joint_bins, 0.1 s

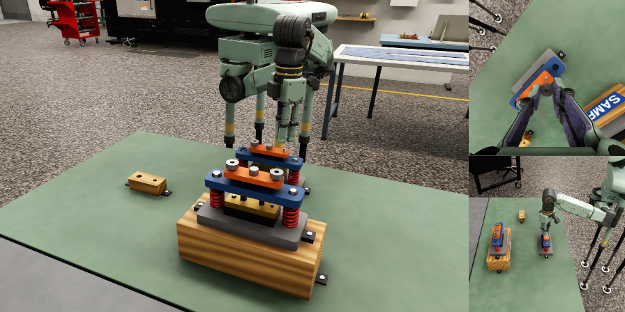R joints -96 112 73 81 70 109 -141, 553 416 166, 0 0 -100, 50 87 0, 22. Torso joints 583. Base. Camera 1247 817 505, -69 -56 -46, -63 77 1

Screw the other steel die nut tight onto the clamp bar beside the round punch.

126 129 130 129 126 126 111 30 128 128 128 128
